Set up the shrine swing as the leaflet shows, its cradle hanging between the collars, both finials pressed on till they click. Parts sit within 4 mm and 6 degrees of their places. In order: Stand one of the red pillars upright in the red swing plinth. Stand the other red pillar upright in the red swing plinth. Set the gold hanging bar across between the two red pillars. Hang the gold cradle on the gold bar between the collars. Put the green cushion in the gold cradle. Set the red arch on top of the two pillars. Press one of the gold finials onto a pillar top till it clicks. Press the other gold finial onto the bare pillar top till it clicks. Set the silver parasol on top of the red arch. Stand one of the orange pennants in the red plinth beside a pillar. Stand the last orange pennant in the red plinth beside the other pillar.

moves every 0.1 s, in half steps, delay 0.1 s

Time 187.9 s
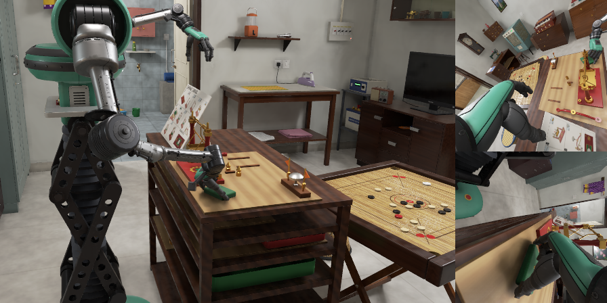C517 R492636579540582541430499571071t515487623i514603624m506544573r490540564l479539558e435567491 L468534708508600496412508547085t515503624i524404626m506403625r490460566l479461559e369508698

Rt500511503i501490502m500500497r500500497l500500498
Rm500500497l500500498
hold
R500498500m500500498r500501499l500501499
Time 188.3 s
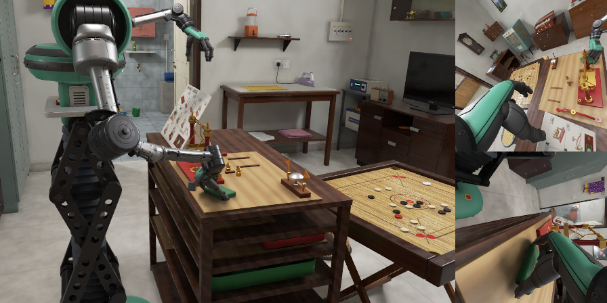C517 R492636579540582541430499571069t515489623i514602624m506544569r490540561l479539555e435567491 L469534708508600496412508547085t515503624i524404626m506403625r490460566l479461559e369508698

R500492500t501511503i501489503m500501498r500501498l500501499
R502482500t501513503i501488503m500500497l500501498
R500472500t500514503i500486503r500501498
R500468498m500500497r500501498l501501498
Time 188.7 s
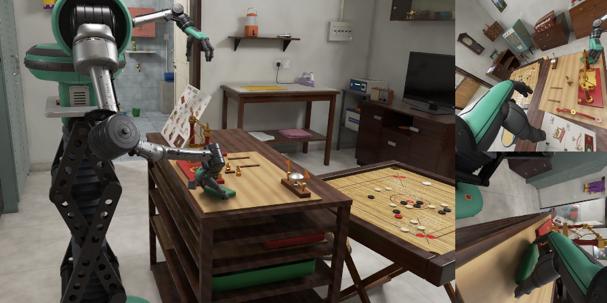C517 R492633579540582541430499571069t515489623i515602625m506544566r490541559l478541554e435566489 L469534708507600496412508547085t515503624i524404626m506403625r490460566l479461559e369508698

R500470498
R500478500t500513503r500501498l500501498
R500486500m500501499
R500492500
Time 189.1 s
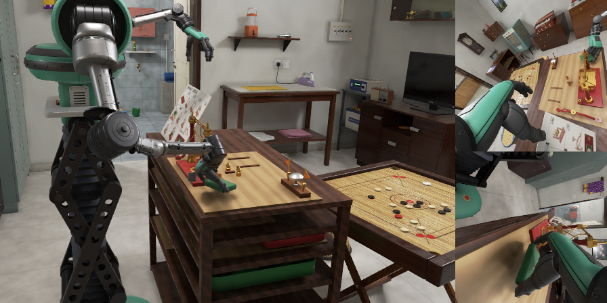C517 R492628579540582541430499571068t515489623i515602625m506544564r490542557l478542552e436565487 L469534708508600496412508547085t515503624i524404626m506403625r490460566l479461559e369508698

hold
hold
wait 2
R500490504
R502476508
